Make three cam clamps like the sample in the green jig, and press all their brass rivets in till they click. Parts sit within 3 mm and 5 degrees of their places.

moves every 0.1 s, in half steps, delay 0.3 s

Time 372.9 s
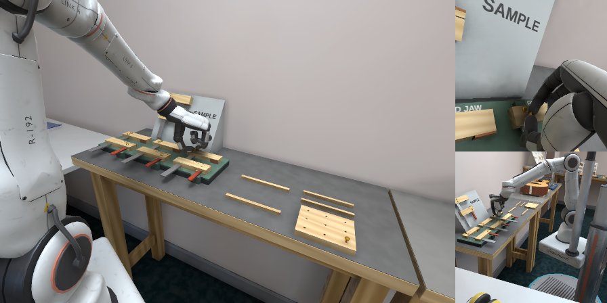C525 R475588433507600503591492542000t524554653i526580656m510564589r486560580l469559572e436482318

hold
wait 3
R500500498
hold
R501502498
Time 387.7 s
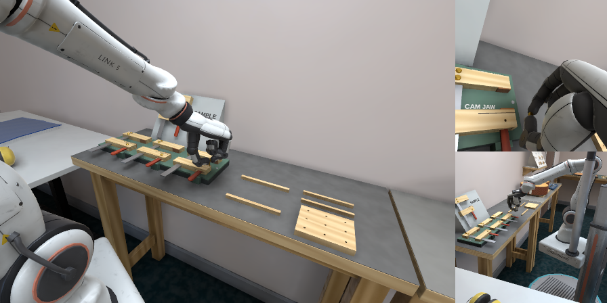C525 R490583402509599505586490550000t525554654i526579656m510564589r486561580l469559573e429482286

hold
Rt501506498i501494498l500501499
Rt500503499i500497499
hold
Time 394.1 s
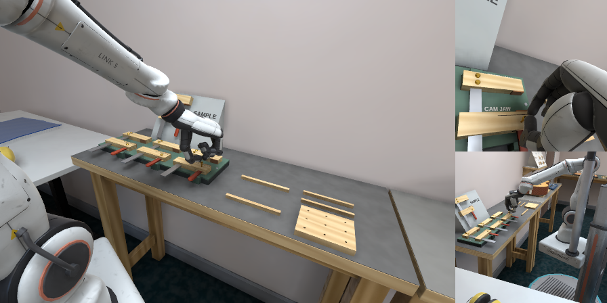C525 R484583406507600505586491551000t525556655i526577657m509561605r486557594l470555584e431482289

R500500498m500500496r500500496l501501497
Rt500503499m500500495r500500496l501501496
R500500500m500500496r500500496l501501496
Rm500500496r500501497
Rr500501497
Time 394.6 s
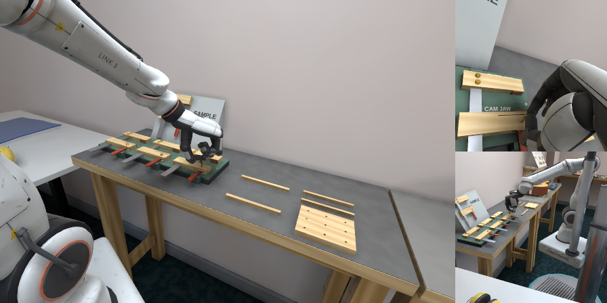C525 R484583406507600505586491551000t524557655i526574657m509562603r486557592l470556583e431482288

Rm500501498l500500499
Rt500502499i501498499
R500504498
R500508498r499501499
R500510500
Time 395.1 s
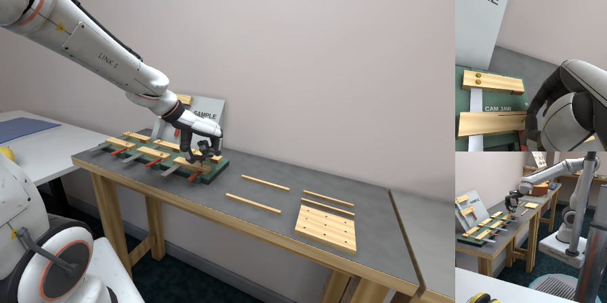C525 R484583406507600505586491551000t524557655i526574657m509562598r486558587l470557579e431482289

R502510500
R501512498498500500500t500501499i500499499
R500516498t501505497i501496497
R500520498t501508496i501492496m500500497r500501498l501501498
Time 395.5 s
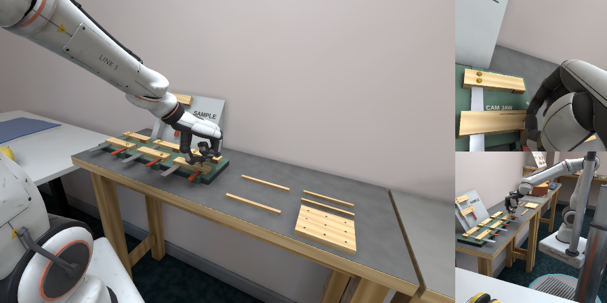C525 R484584406507600505586491551000t524557655i527574657m509563597r486558586l469557578e431482289

R500520498t501509496m500500496r500501496l501501497
R501518498m500500496
R501520496i501492497m500500496r500501496l500501497
R499522496m500501496l500501497
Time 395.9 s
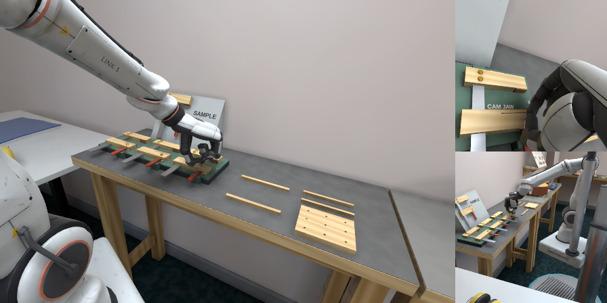C525 R484586406507600504586492551000t524557653i528574655m509563597r486559586l469557578e432481291

R500524498r500501497
R500526498m500501498r500502498
R500500500500500500500
hold
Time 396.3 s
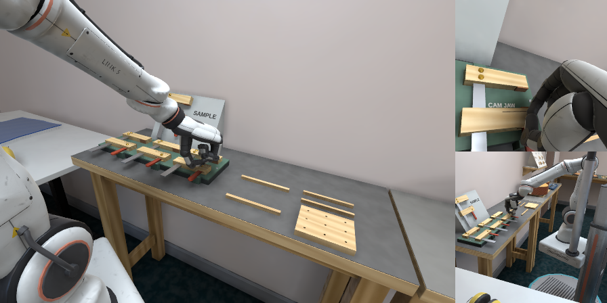C525 R484588406507600505586491551000t524558653i527573655m509563591r486560581l469559574e432481291

R501502498
hold
hold
hold
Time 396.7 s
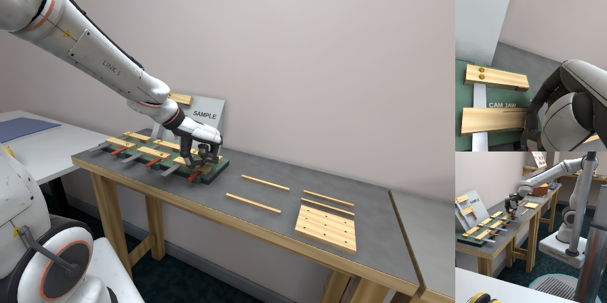C525 R484588406507600505586491551000t524557654i527573656m509564589r486561580l469559572e432481291

R499488496
R499476496498500500500
R502478500
Rt502509496
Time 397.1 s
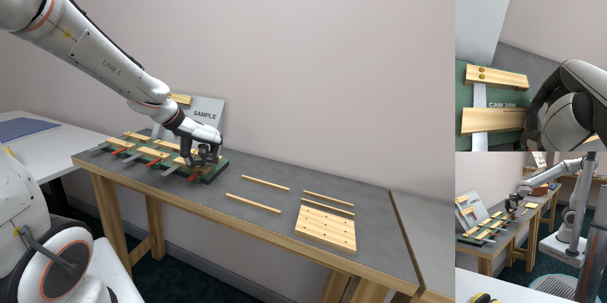C525 R484588406507600505586491551000t524557654i527573656m509564589r486561580l469559572e432481291

hold
R500498498
hold
R499494496t501501498i500501498m500500503r500499502l501499502
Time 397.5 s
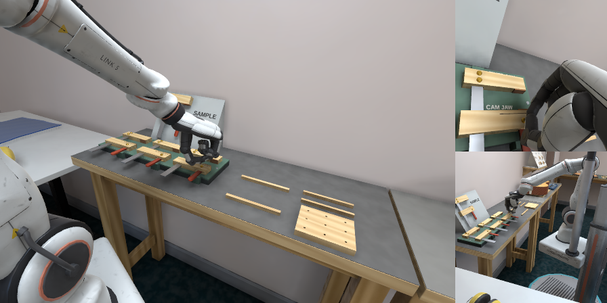C525 R484585406507600504586492551000t524557654i527573656m509564589r486561580l469559572e431482290

R498488492t500487502i498516500m500499506r499499506l501499505
R494476485499500502500t499476501i497521500m500496512r500497511l502496508
R491466480t499477501i497523501m499498512r500498507l501497509
R489454474499500504500t499486500i498515501r500499504
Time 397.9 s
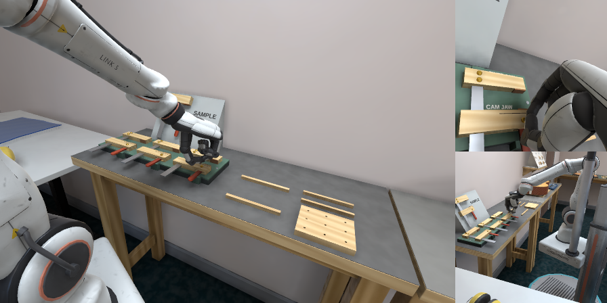C525 R484584405507600504586492551000t524557654i527573656m509564590r486561580l469559573e431482289

R486446469497500505500m500501505r500500503l500500504
R485440467495500505500t500499500i500502500
R485442467495500505500r500500503
R485442465497500505500r500499502
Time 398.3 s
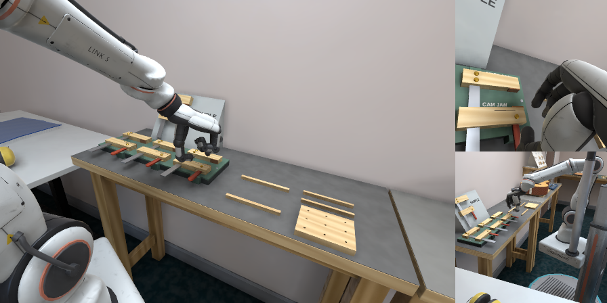C525 R482577402505600504586494551024t523534655i524598656m509561603r486558589l470555583e429483282

R485444467497500505500
R487450472495500505500r500499501
R490462478495500505500
R494474485
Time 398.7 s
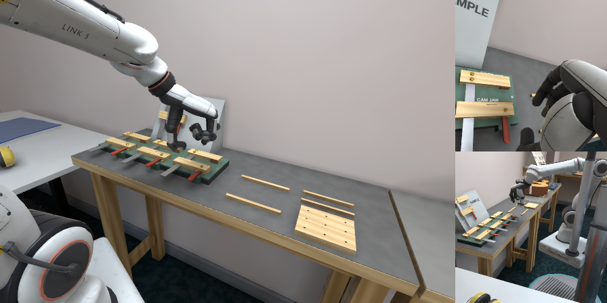C525 R478565394502600502586497551027t523533655i524600656m509561605r486558593l470555585e427487272

R498482490
hold
hold
R502500500
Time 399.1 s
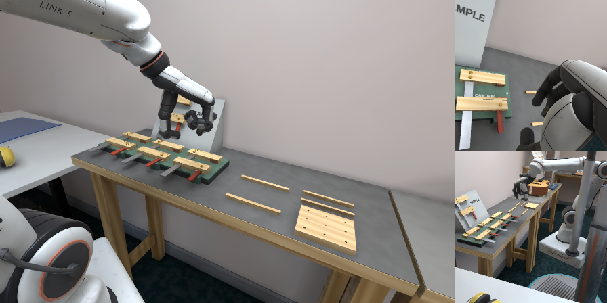C525 R476556389500600501586500551027t523533655i524600656m509561605r486557594l470555585e426489267

hold
hold
hold
hold
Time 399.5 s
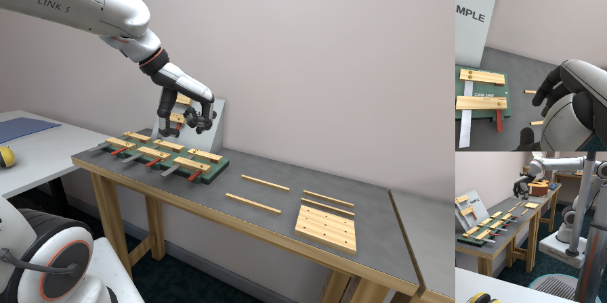C525 R476555389499600500586500551027t523533655i524600656m509561605r486557594l470555585e425489267

hold
hold
hold
hold
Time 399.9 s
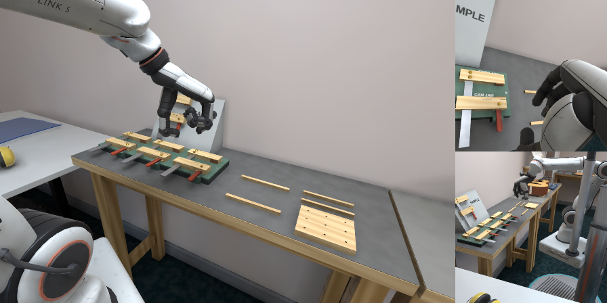C525 R476555389499600500586501551027t523533655i524600656m509561605r486557594l470555585e425489267

hold
hold
hold
hold
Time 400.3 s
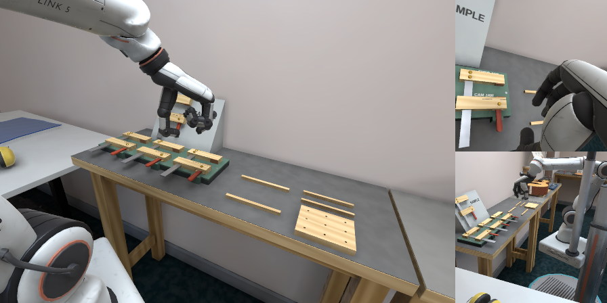C525 R476555389499600500586501551027t523533655i524600656m509561605r486557594l470555585e425489267

done
